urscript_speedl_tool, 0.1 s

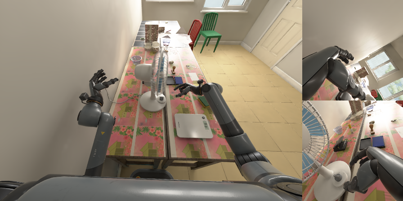R 181 508 488, -81 58 -7, 5 18 98, 31, tips 17 14 124, 26 79 125, 6 44 75, -13 40 67. L -217 318 420, 59 -13 80, 80 -4 -60, 92, tips 17 8 123, 28 -100 125, 6 -101 125, -17 -101 121. Camera 1380, 0 77 63, 100 0 0

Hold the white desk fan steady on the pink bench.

speedl(in_tool([0.000, 0.000, 0.000, 0.00, 0.00, 0.00]), a=5) # right
rq_move(172) # right
set_thumb([0.000, 0.000, 0.000]) # right
set_index([0.000, 0.000, 0.000]) # right
set_middle([0.000, 0.000, 0.000]) # right
set_ring([0.000, 0.000, 0.000]) # right
speedl(in_tool([-0.139, 0.069, 0.098, 0.08, -0.52, 0.10]), a=5) # left
rq_move(40) # left
set_thumb([0.000, 0.000, 0.000]) # left
set_index([0.005, 0.029, -0.002]) # left
set_middle([0.000, -0.024, 0.000]) # left
set_ring([-0.005, -0.010, 0.001]) # left
